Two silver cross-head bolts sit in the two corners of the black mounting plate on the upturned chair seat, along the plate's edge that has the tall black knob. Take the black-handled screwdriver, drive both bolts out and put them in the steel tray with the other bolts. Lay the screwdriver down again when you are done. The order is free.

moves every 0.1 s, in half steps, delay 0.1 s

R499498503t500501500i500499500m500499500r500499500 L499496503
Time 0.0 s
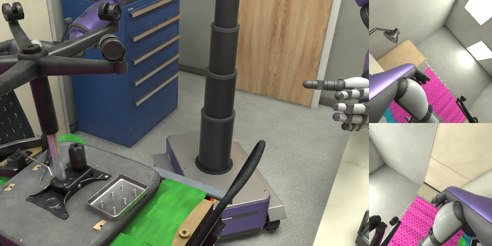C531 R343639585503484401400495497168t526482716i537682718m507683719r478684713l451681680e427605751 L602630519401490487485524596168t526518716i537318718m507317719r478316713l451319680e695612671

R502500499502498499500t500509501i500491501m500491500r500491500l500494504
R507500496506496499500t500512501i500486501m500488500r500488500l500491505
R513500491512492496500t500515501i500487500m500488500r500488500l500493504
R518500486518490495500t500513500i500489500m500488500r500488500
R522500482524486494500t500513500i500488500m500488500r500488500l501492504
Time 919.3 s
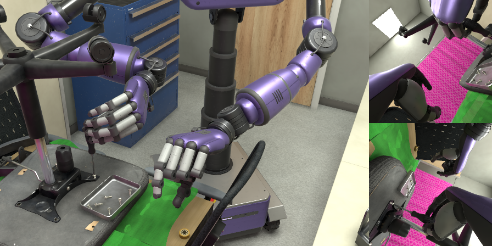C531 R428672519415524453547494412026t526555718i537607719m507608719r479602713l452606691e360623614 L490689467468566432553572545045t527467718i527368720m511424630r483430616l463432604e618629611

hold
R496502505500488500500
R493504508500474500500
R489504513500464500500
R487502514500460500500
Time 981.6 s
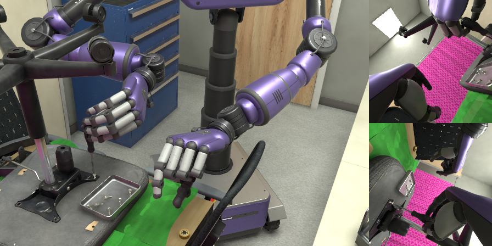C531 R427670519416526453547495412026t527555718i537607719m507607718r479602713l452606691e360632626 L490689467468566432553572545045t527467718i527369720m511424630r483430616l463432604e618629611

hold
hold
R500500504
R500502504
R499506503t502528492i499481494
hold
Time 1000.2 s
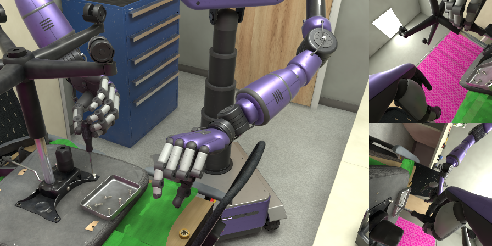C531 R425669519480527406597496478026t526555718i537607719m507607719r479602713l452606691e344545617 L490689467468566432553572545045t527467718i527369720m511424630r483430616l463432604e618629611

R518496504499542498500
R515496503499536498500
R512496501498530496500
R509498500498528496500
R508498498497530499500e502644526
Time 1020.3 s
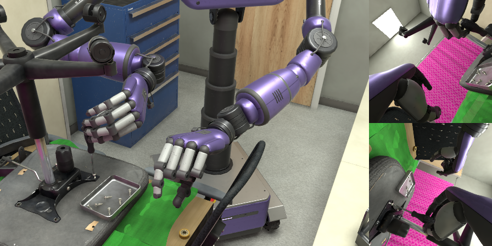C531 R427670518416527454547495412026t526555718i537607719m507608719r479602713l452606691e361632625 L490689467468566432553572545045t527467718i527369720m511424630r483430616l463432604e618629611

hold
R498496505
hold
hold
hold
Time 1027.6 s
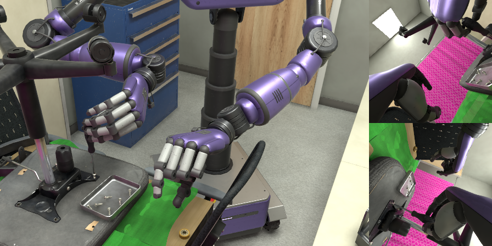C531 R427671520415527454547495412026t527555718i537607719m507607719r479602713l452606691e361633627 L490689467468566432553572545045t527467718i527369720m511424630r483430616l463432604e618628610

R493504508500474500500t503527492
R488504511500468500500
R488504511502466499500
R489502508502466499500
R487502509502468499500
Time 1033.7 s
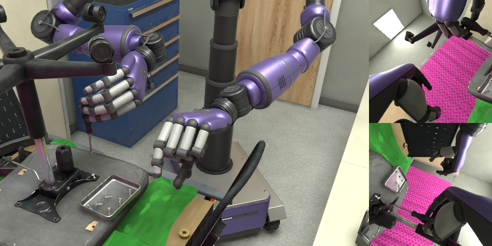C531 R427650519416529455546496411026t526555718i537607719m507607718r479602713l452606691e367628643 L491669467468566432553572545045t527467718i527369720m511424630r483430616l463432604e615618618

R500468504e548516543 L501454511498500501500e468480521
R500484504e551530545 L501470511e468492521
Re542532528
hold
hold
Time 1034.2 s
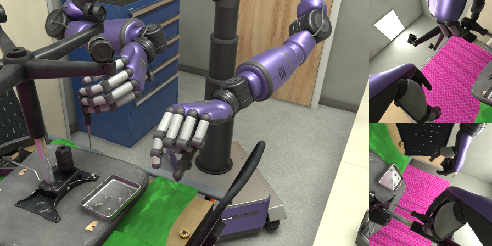C531 R427645519416529455546496411026t526555718i537607719m507607718r479602713l452606691e375632655 L490664467468566432553572545045t527467718i527369720m511424630r483430616l463432604e611615621

L503482514
hold
R499502507500502496500
R498512513501504488500
R497520520501508481500
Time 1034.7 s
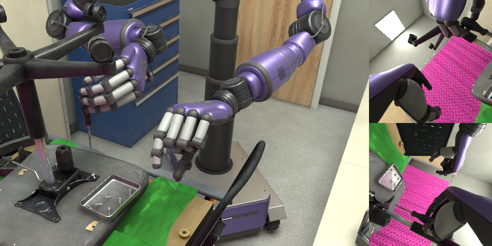C531 R427646520416530455546495411026t526555718i537607719m507607718r479602713l452606691e375632656 L490664467468566432553572545045t527467718i527369720m511424630r483430616l463432604e611616621

R494526526501512477500
R493532529502514474500
R489534531503514471500
R485534531502514470500
R481536533502514470500
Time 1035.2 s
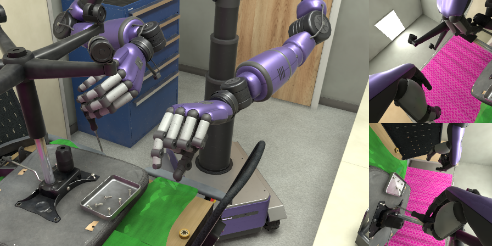C531 R425656527422552465533487406026t526555718i537607719m507607718r479602713l452606691e380636666 L490664467468566432553572545045t527467718i527369720m511424630r483430616l463432604e611616621

R478536530501516472500e519516519
R475536529501516472500
R470538529503516471500
R469536530503516471500
R464536530501516472500
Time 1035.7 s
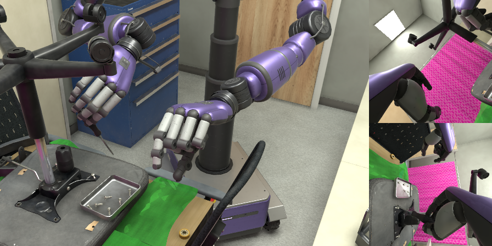C531 R420668535437574477515483403026t526555718i537607719m507607718r479602713l452606691e380636679 L490664467468566432553572545045t527467718i527369720m511424630r483430616l463432604e612616621

R461538530501516472500
R457540530501514472500
R454540529501514472500
R450540529499516473500
R448540530499516473500e506494528
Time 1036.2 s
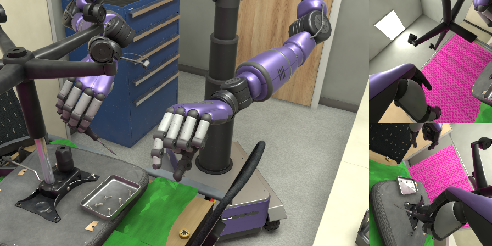C531 R410680543459590487497485401026t526555718i537607719m507607718r479602713l452606691e380632696 L490664467468566432553572545045t527467718i527369720m511424630r483430616l463432604e612616621

R445540529501516472500
R441542529501516472500
R438542528501516472500
R436544529502516474500
R432544529502516474500
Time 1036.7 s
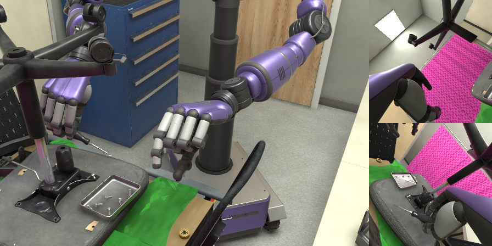C531 R397692551486599494480492402026t526555718i537607719m507607718r479602713l452606691e378624709 L490664467468566432553572545045t527467718i527369720m511424630r483430616l463432604e612616621

R429546529502516474500
R433540527501516477500
R440534523499514480500
R461530516499510489500e498504488
R484530508
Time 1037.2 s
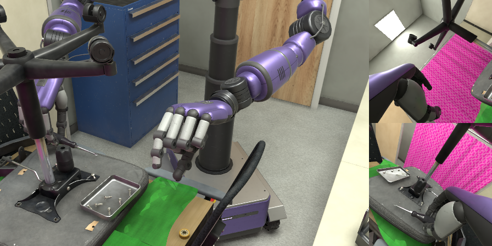C531 R382703557511599497468501405026t526555718i537607719m507607718r479602713l452606691e375617716 L490664467468566432553572545045t527467718i527369720m511424630r483430616l463432604e612616621

R500526504
R504520503
R502514504t502527492m501493498
R501512502
R501510502
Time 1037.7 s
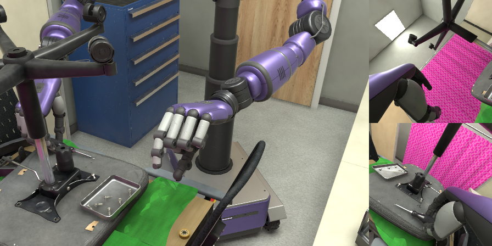C531 R381709557510599497466500406026t526555718i537607719m507608719r479602713l452606691e377620716 L490664467468566432553572545045t527467718i527369720m511424630r483430616l463432604e612616621

hold
hold
hold
Rt503524493i499482493
Rt501511497i499492497m500497498
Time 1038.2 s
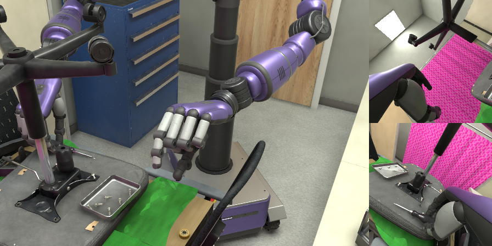C531 R381710557510599496466500406026t526555718i537607719m507608720r479602713l452606691e378620716 L490664467468566432553572545045t527467718i527369720m511424630r483430616l463432604e612616621

Rt500499500i500501500m500501500
R499498503500500500500t500498500i500502500m500502500r500502500l500502500
Rt500497500i500503500m500503500r500504500l500504500
Rt500497500i500503500m500504500r500505500l500505500
R501500502t500492500i500508501m500508500r500514500l500513500
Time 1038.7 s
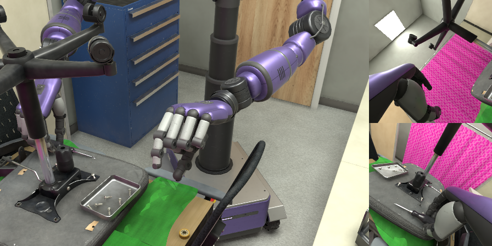C531 R381710557510599496466500406032t526552718i537610719m507611720r479605713l452608691e378620716 L490664467468566432553572545045t527467718i527369720m511424630r483430616l463432604e612616621

Rt500494500m500506500l500512500
Rt501497500i500505500
R499498503
hold
hold
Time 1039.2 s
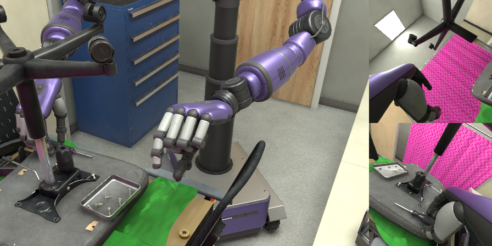C531 R381710557510599497466500406045t526546718i537617719m507617720r479618713l452621691e378620716 L490664467468566432553572545045t527467718i527369720m511424630r483430616l463432604e612616621

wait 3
R499492503
R499482503
R501464502
R501446502
R501432502
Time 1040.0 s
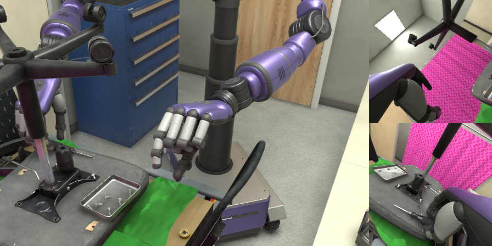C531 R381702557510599496466499406045t526546718i537617719m507618720r479618713l452621691e376618717 L490664467468566432553572545045t527467718i527369720m511424630r483430616l463432604e612616621

R499428503
R499448503
hold
hold
R500502500
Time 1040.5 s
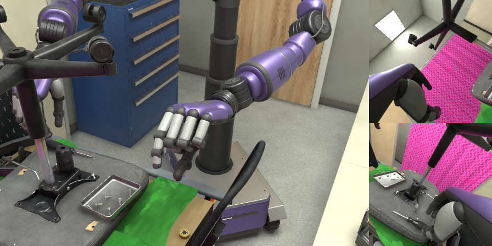C531 R381692557510599496466500406045t526546718i537617719m507618720r479618713l452621691e374615717 L490664467468566432553572545045t527467718i527369720m511424630r483430616l463432604e612616621

hold
hold
Ri500501501
Rt500491502i499513503m500491494r500496498
Rt499470504i495529504m501469469r501473482l503486495
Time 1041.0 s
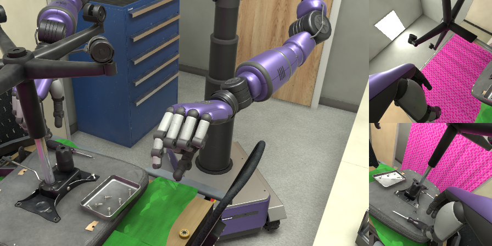C531 R381692557510599497466500406047t526545718i537621721m507615718r479617712l452621691e373615717 L490664467468566432553572545045t527467718i527369720m511424630r483430616l463432604e612616621

Rt500452501i493550500m503458435r503452447l510458473
Rt501451497i491548495m503470430r504457425l512448440
Rt501467495i494529495m502495451r503481432l506465429
Rt500481496i497514496m501499479r500502464l501492448
Rm501500491r500501487l500501473
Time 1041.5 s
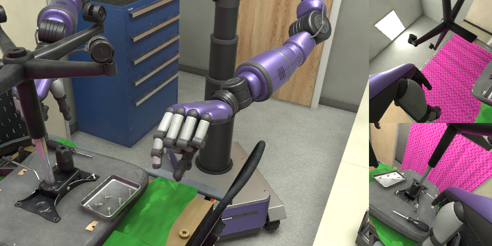C531 R381692557510599496466500406117t526485717i527679718m511577636r483569624l463567615e373615717 L490664467468566432553572545045t527467718i527369720m511424630r483430616l463432604e612616621

Rm500499494r500500496l501500495
Rr501500496l501500497
Rr500500496l500501497
Rr500500497l500500497
Rr500501497l500500498
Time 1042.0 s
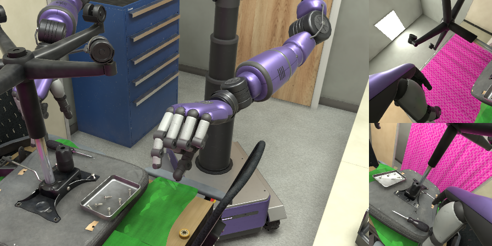C531 R381692557510599497466500406122t526481716i527682717m511576630r483569617l463568605e373615717 L490664467468566432553572545045t527467718i527369720m511424630r483430616l463432604e612616621

hold
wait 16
R502498499500502500500t500507502i499485502
R502496495501504502500t500512502i499481502
R504496491501506502500i500483501
R506496486501508502500t500511500i500488500
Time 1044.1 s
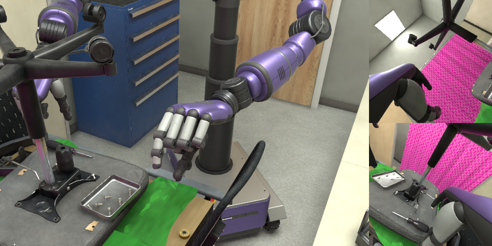C531 R381692556509600497463500407101t526492718i526663719m511576630r483570616l463568604e374617715 L490664467468566432553572545045t527467718i527369720m511424630r483430616l463432604e612616621

R506498486501510502500t500509499i500488500
R508498485501510502500t500509499i500487500
R508500485501508502500t500510500i500488500
R507500483501508502500t500512500i500488500e497528443
R505500484504510503500t500513500i500488500
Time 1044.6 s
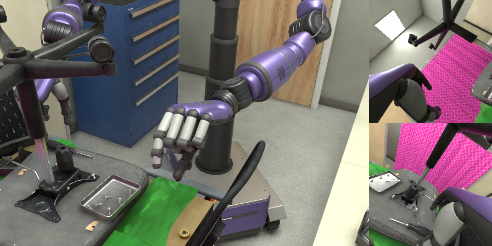C531 R383692551507600497455501411076t526508718i526644719m511576630r483570616l463568604e377624709 L490664467468566432553572545045t527467718i527369720m511424630r483430616l463432604e612616621

R508500485501510502500t500511500i500488500
R508502485501508502500t500511500i500488494
R508504485501508502500t500511500i501488487
R505506484501510502500t500511500i502488480
R507506483501510502500t500510500i502489485
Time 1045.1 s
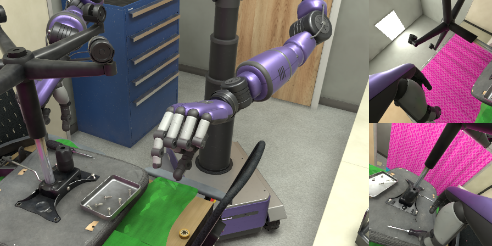C531 R385693546506600498446501416047t526526718i528622706m511576630r483570616l463568604e380630701 L490664467468566432553572545045t527467718i527369720m511424630r483430616l463432604e612616621

R508506485501508502500t500511493i502490492
R508506485502508504500t500511487i501490499
R507508483501510502500t501511483i500494500
R508510485501510502500t502511484i501494500
R508510485501510502500t502510490
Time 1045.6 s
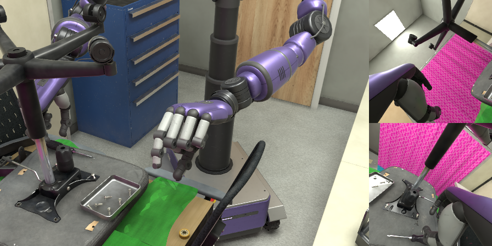C531 R386695541504600498438501421022t528545700i530611699m511576630r483570616l463568604e385636693 L490664467468566432553572545045t527467718i527369720m511424630r483430616l463432604e612616621

R508512485501508502500t501508495
R506514486501508502500t501506499
R507514483501510502500t500505500
R507514483501510502500t500504500
R508514485501510502500t500504500
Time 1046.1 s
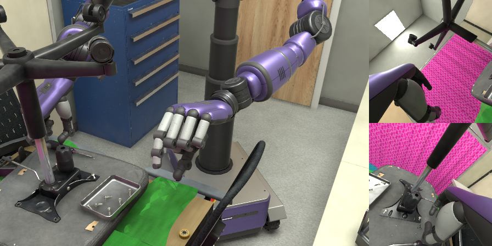C531 R388699537502600500431501428011t529555696i531608698m511576630r483570616l463568604e390642685 L490664467468566432553572545045t527467718i527369720m511424630r483430616l463432604e612616621

R508514485501508502500t500502500e515518447
R506514486499508503500
R505512488499506503500
R503510494501504502500
R502504499500502500500
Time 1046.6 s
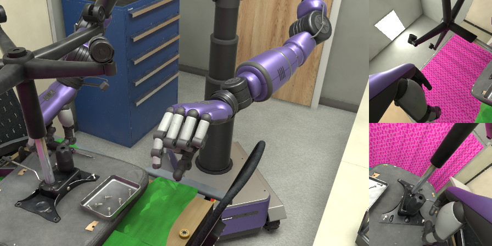C531 R390703533500600500426500433009t529557695i531608698m511576630r483570616l463568604e393645679 L490664467468566432553572545045t527467718i527369720m511424630r483430616l463432604e612616621

hold
R499498503
hold
hold
hold
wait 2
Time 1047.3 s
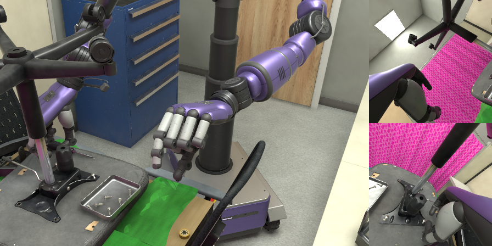C531 R390703533500600500426500433009t529557695i531608698m511576630r483570616l463568604e393645679 L490664467468566432553572545045t527467718i527369720m511424630r483430616l463432604e612616621

R500514500
R499530498
R499540498
R500538500
R501532502
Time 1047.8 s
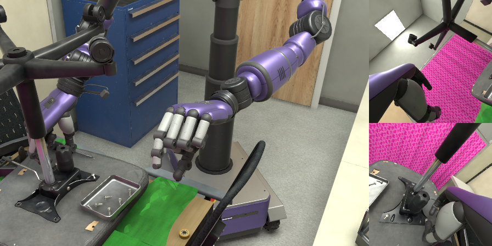C531 R390711532500600501426501433009t529557695i531608698m511576630r483570616l463568604e395647679 L490664467468566432553572545045t527467718i527369720m511424630r483430616l463432604e612616621

R502526504e508506480
R501518502
R499512503
hold
hold
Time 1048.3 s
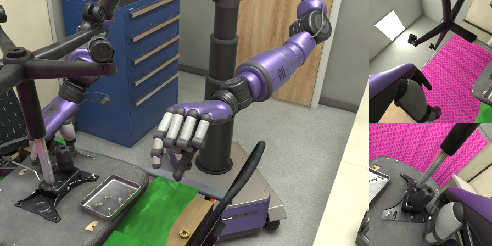C531 R390715532500600500426500433009t529557695i531608698m511576630r483570616l463568604e396647680 L490664467468566432553572545045t527467718i527369720m511424630r483430616l463432604e612616621

hold
R499500503
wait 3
R501500502
hold
hold
Ri499499499
hold
Rt500504500i500495500
hold
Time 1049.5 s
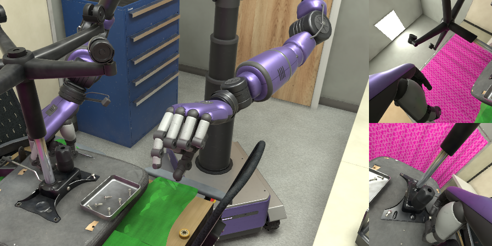C531 R390716532500600500426500433008t529557696i530608698m511576630r483570616l463568604e396647680 L490664467468566432553572545045t527467718i527369720m511424630r483430616l463432604e612616621

Rt500504500i501500500
Rt500503500
Rm499501500
Rt500502500m499500500
Rt500503500
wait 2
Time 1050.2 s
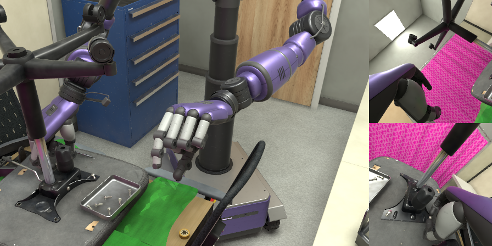C531 R390716532500600500426500433001t529564696i531607698m510576630r483570616l463568604e396647680 L490664467468566432553572545045t527467718i527369720m511424630r483430616l463432604e612616621

Rt500502500
Rt500502500
hold
Rt500502500
Rt500502500
Rt500502500i500501500
Rt500502500m499500500
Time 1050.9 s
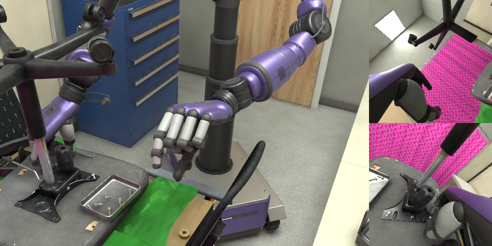C531 R390716532500600500426500433000t530567696i531607698m510576630r483570616l463568604e396647680 L490664467468566432553572545045t527467718i527369720m511424630r483430616l463432604e612616621

Rt500499499i501499499m499500499r500500499
Rt500500499i501496499m499500496r499501497l501501497
Rt500503498i501494498m500499494r500500495l501501495
Rm500500494r500500495l502501495
Ri500497499m501500494r500500495l501501496
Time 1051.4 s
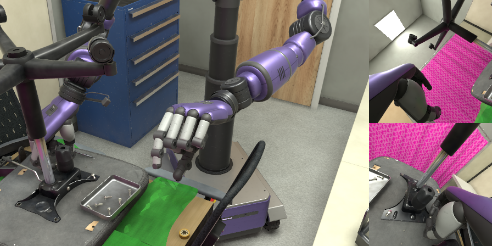C531 R390716532500600500426500433000t530568695i533604696m509576625r483570612l463569601e396647680 L490664467468566432553572545045t527467718i527369720m511424630r483430616l463432604e612616621

Rm501500494r500501495l501501496
Rt500503499m501500495r500501495l500501496
Ri499497499m501500495r500501495l500501496
Rm501500495r499501495l500501496
Rt501503499m501500495r499501495l500501496
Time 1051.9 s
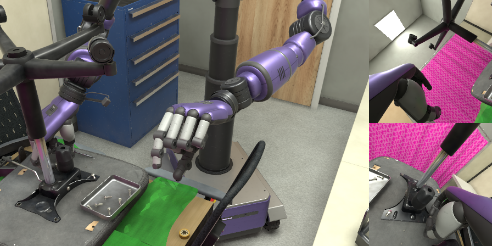C531 R390716532500600500426500433000t529569695i532603696m511576617r483571605l463571594e396647680 L490664467468566432553572545045t527467718i527369720m511424630r483430616l463432604e612616621

Rm501501495r499501496l500501496
Ri500497499r500502497l500501497
Rm500502497r500502498l500501498
Rm500502498r500503498
hold
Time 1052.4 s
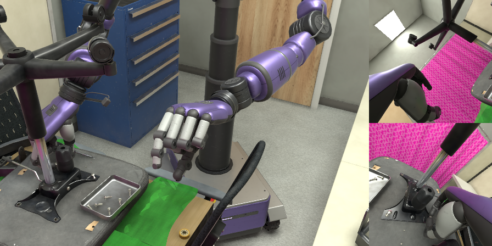C531 R390716532500600500426500433000t530569695i531603696m512579609r483574599l461573589e396647680 L490664467468566432553572545045t527467718i527369720m511424630r483430616l463432604e612616621

Rt500504499r499502499
hold
hold
R498494501
R498488501
R499482503
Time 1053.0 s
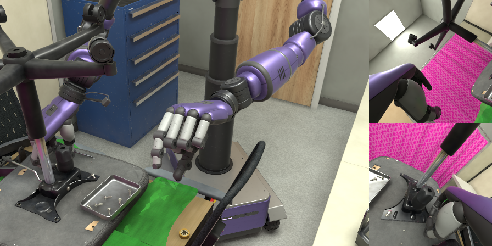C531 R390715532500600500426500433000t529569695i531603696m512579609r482575598l461573589e396647680 L490664467468566432553572545045t527467718i527369720m511424630r483430616l463432604e612616621

R501480502i500496499
R501480502t500501500i500500501m500500502l501500501
R501480502i500500501m500499504r500499502l501499502
R499478503m500499505r500499503l502498503
R499474503t500502500i500498500r500499503
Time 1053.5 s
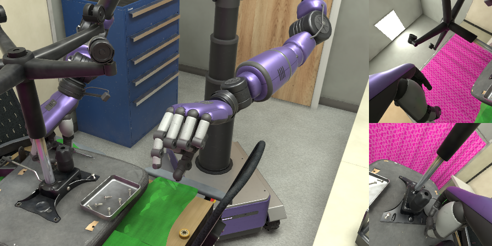C531 R390710532500600500426500433000t529572694i531600697m512578612r482574600l461573590e395646679 L490664467468566432553572545045t527467718i527369720m511424630r483430616l463432604e612616621

R498468501t500500501i500499501m499498517r500496515l501496513
R499470503t500501501i500497501
R501480502t500500501i500497501r500498511l501498510
Ri500496500
Ri501495500
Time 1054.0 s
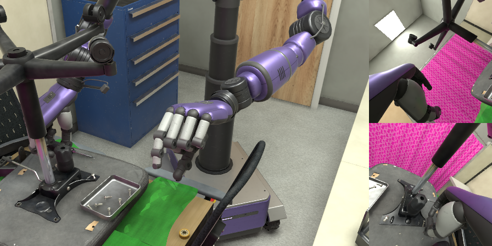C531 R390703532500600500426500433000t529573696i531598698m511575629r483570615l463568604e394646678 L490664467468566432553572545045t527467718i527369720m511424630r483430616l463432604e612616621

Ri501495500m500501501
Ri501495500
R499498503500502500500t500499500i500500499
R499498503498508501500t500496500i499504499
R502498504497516499500t500491500i499508499
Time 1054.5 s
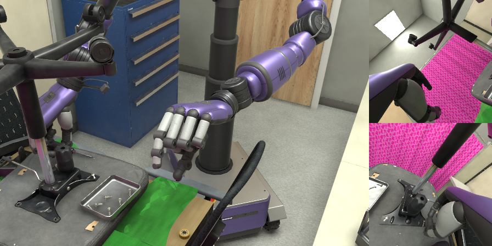C531 R390704532500600500425500434000t529571696i532595699m511576630r483570616l463568604e395647678 L490664467468566432553572545045t527467718i527369720m511424630r483430616l463432604e612616621

R502500504497522499500t500489500i499508500
R502500504497526499500i499506500
R500504504497530499500
R500504504496532500500
R503504505498532501500e548524450
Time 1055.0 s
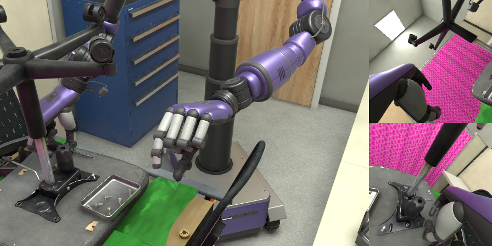C531 R390704532501600496412499453004t529560696i531604698m511576630r483570616l463568604e407653674 L490664467468566432553572545045t527467718i527369720m511424630r483430616l463432604e612616621

R503504505498532501500
R502506504498530501500
R502510504497530499500
R502508504497532499500
R503510505497532499500m499500500
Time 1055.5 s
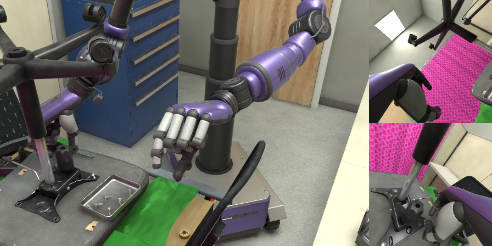C531 R390706533500600492402499481004t529560696i531605698m511576630r483570616l463568604e420658668 L490664467468566432553572545045t527467718i527369720m511424630r483430616l463432604e612616621

R502510504498532501500
R502510504498530501500e541512442
R502510504498528501500e536508444
R502510504497526499500i501500500e534506448
R500508504499520498500m499500500e531504452
